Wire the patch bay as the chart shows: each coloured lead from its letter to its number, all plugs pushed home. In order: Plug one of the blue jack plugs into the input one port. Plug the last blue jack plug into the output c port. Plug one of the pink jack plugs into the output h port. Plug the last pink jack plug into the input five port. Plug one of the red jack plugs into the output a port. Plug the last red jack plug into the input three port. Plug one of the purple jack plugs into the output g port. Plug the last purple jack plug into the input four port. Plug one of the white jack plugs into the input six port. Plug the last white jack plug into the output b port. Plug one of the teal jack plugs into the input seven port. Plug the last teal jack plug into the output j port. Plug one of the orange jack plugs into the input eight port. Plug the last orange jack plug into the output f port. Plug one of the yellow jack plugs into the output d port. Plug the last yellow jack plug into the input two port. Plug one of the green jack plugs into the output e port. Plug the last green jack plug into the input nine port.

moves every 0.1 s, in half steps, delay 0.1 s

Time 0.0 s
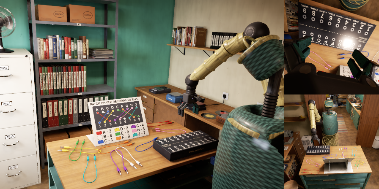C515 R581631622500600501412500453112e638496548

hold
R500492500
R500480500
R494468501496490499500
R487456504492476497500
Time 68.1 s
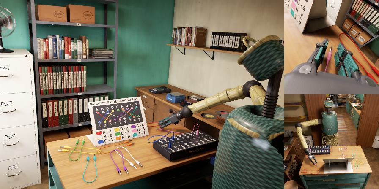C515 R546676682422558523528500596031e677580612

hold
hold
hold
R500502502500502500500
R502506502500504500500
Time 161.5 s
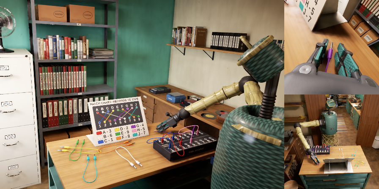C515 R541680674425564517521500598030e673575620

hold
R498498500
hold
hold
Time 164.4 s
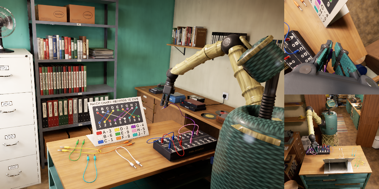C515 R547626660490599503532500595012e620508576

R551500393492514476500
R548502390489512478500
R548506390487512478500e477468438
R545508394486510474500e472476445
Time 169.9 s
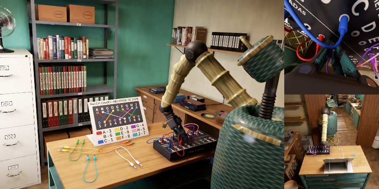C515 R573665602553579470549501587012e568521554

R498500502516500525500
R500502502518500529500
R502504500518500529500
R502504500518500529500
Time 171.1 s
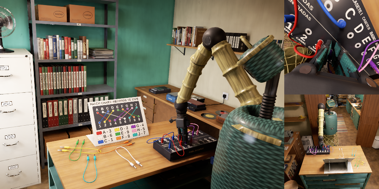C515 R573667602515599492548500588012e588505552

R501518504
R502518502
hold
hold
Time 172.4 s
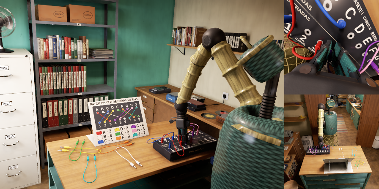C515 R573668602515598491549501587012e588505552

hold
hold
hold
hold
R498498502
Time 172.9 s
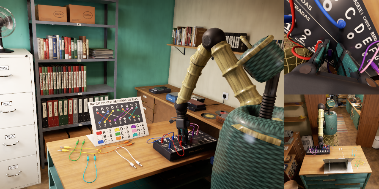C515 R573668602515598491549501587023e588505552

R495488503502498502500
R491462505
R487432504502496502500
R477408505503490505500e539456447
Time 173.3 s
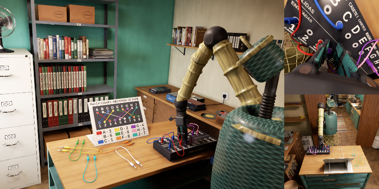C515 R571659603514599492547500588023e591501547

R469396503503484505500e549452443
R460396498503474507500
R450406494502462510507
R443426487502450512500
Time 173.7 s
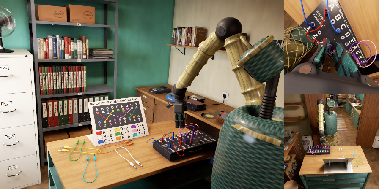C515 R562637603509600498528500596029e603491535

R442446481500442510500
R439462478499440508500e546490513
R437474476499438508500e540496527
R440484472499436506500e532502531
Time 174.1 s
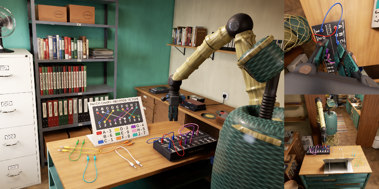C515 R549627598503600500483500599030e613488537

R442490469497436506500
R442494467497436506500
R444496467497436504500
R447498465495436503500e513516549
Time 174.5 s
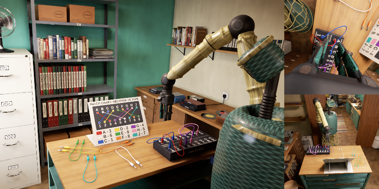C515 R537626591500600499438500578030e616490544

R447500463495436505500e515520557
R449500464493436505500e511524556
R451500464491438505500e507528560
R452502460489436504500e506534566
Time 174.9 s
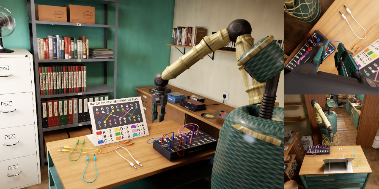C515 R525625583499600494408501539030e618495556

R454504458487436506500e501540571
R454506460483438505500e494550576
R456510459478440501500
R456516459470444497500
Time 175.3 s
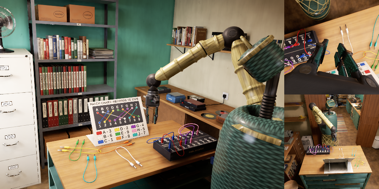C515 R515626573502598482400501492030e615505571

R456524459464448494500
R460534459459454490500
R464548460454460485500
R467568463452470480500e410624561
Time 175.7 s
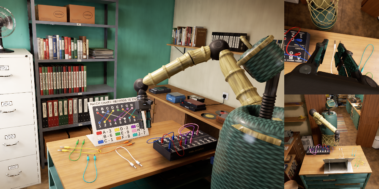C515 R507634564521588458410500456030e601525587

R473586467455478477500e407628548
R480600475463484478500e412624535
R485608479472488484500e425616525
R490606484481494489500e443598517
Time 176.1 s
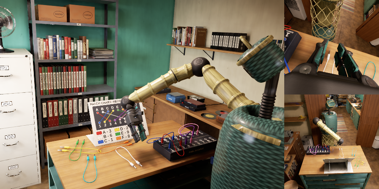C515 R502655559541569440417500444030e582552595

R495596491489498492500e458580512
R499578496
R501560496498500500500
R500538498
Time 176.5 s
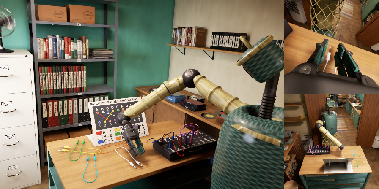C515 R501672558544564437418500443030e575566596

R500522500
R500510500
hold
hold
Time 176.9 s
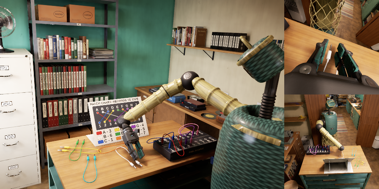C515 R501676557544564437418500443030e574568596

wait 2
R500504498
R500508498500502500500
R500510498
R500510498
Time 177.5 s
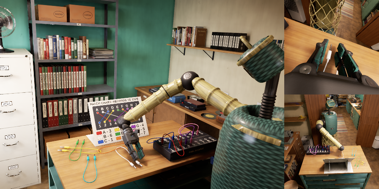C515 R501677557543564436417500444030e574569596

R500512498
R500512500
R500512500
R500510500
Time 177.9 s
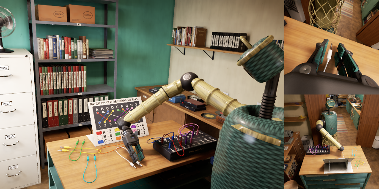C515 R501679557543564436417500444030e573570596

R500510498
R500510498
R500512500
R500500500
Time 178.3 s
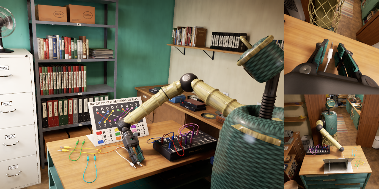C515 R501681557543564436417500444030e572571596

hold
hold
hold
hold
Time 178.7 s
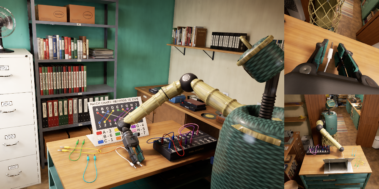C515 R501681557543564436417500444030e572571596

hold
R500500500500500500469
hold
hold
hold
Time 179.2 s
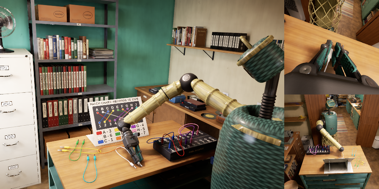C515 R501681557543564436417500444012e572571596

hold
hold
R498490502
R495476503502500500500
R493456509504500501500
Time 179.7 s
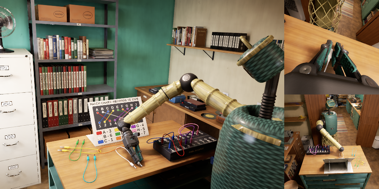C515 R501680558543564436417500444012e573569596

R488438514506500503500
R478422525509500507500e516450490
R471412532513498508500e516446486
R466408539517498511500
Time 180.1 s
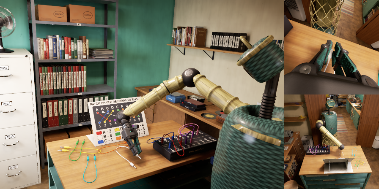C515 R497665562540569440417500444012e576558594

R463408541520500513500
R463408541522500514500
R466406539524498514500
R468404536524498516500e519438471
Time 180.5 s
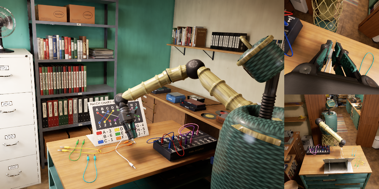C515 R489644571533581452418500443012e579543587

R471402532522500516500e524442473
R478400527520500513500e523442469
R480396521518500513500e521442467
R483394516517500511500e521444467
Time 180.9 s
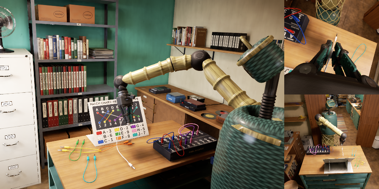C515 R483623578524591466418500443012e584531580

R488394512515500510500e521448467
R490398511513500508500e519454469
R493404507513500508500e517460470
R493416505511500506500e514468474
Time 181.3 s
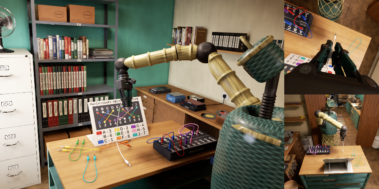C515 R480599581516596476418500443012e589520574

R495428503507500505500
R495440503506500503500
R498450502506500503500
R498454500506500503500
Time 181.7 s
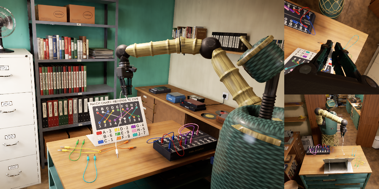C515 R479584582513597482418500443012e590515569

R498452500504500503500
R498446502504500503500
R498438502505500505500e506484485
R498422500507500505500e509482481
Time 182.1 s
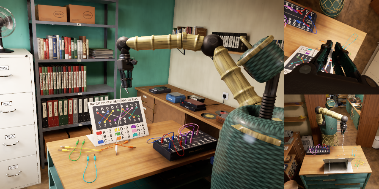C515 R479573582510598485418500443012e592512566

R500408500509498505500e504478474
R498400500509498505500e501478470
R498396500509500505500e497480467
R498392500509500505500e491484466
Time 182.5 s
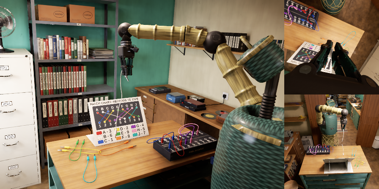C515 R479552583506599491418500443012e592507559

R498394500509500505500e487488468
R498400498507500505500
R498412498508500503500
R500428498506500503500
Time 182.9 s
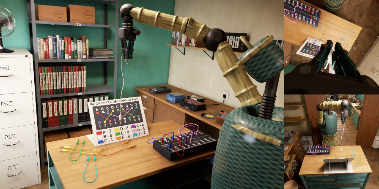C515 R479529582502600497418500443012e588505552

R500444498504500503500
R500464500
R498480500502500500500
R498492500
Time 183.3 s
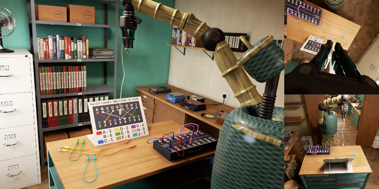C515 R479518582500600499418500443012e585506549

hold
hold
hold
hold
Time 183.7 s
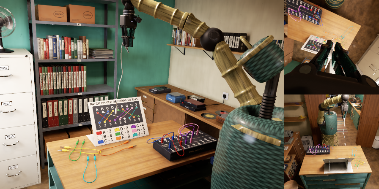C515 R479518582500600500418500443012e585505549

hold
hold
hold
hold
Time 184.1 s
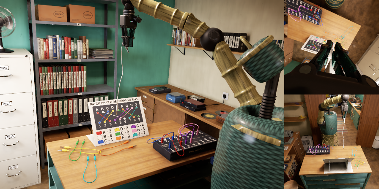C515 R479518582500600500418500443012e585506549

hold
hold
hold
hold
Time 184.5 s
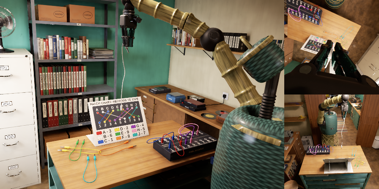C515 R479518582500600500418500443012e585506549

hold
hold
hold
hold
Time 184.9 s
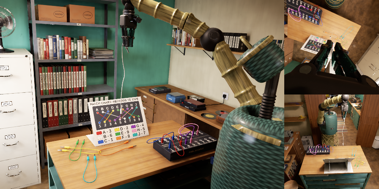C515 R479518582500600500418500443012e585506549

hold
hold
hold
hold
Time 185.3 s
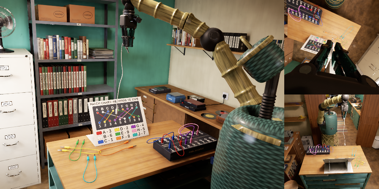C515 R479518582500600500418500443012e585506549

hold
hold
hold
hold
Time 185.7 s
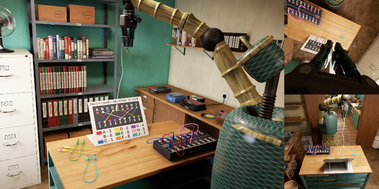C515 R479518582500600500418500443012e585506549

hold
hold
hold
hold
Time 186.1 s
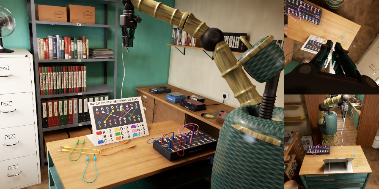C515 R479518582500600500418500443012e585506549

hold
hold
hold
hold
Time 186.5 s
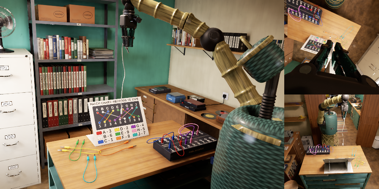C515 R479518582500600500418500443012e585506549

hold
hold
hold
hold
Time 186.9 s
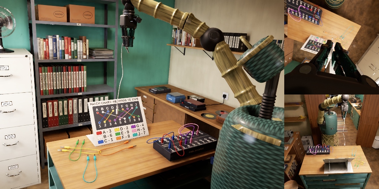C515 R479518582500600500418500443012e585506549

hold
hold
hold
hold
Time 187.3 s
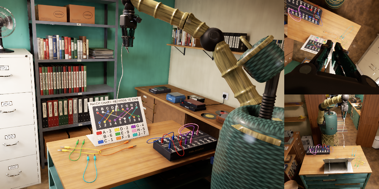C515 R479518582500600500418500443012e585506549

hold
hold
hold
hold
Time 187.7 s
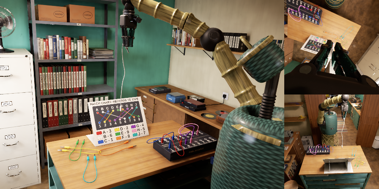C515 R479518582500600500418500443012e585506549

hold
hold
hold
hold
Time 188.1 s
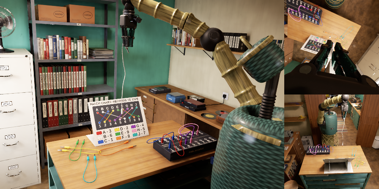C515 R479518582500600500418500443012e585506549

hold
hold
hold
hold
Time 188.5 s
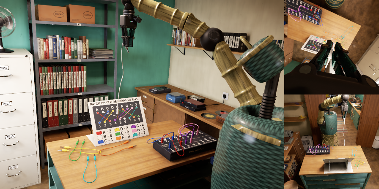C515 R479518582500600500418500443012e585506549

hold
hold
hold
hold
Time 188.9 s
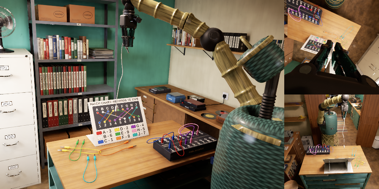C515 R479518582500600500418500443012e585506549

hold
hold
hold
hold
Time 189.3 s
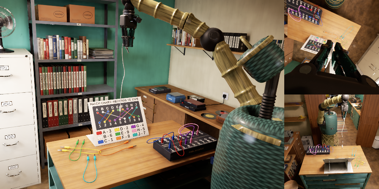C515 R479518582500600500418500443012e585506549

hold
hold
hold
hold
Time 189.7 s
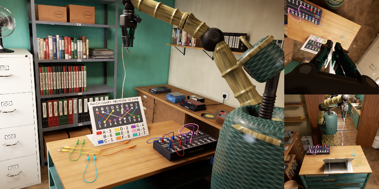C515 R479518582500600500418500443012e585506549

hold
hold
hold
hold
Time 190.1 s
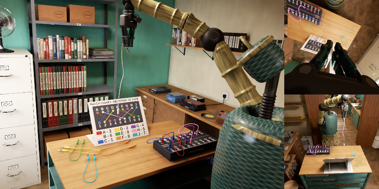C515 R479518582500600500418500443012e585506549

hold
hold
hold
hold
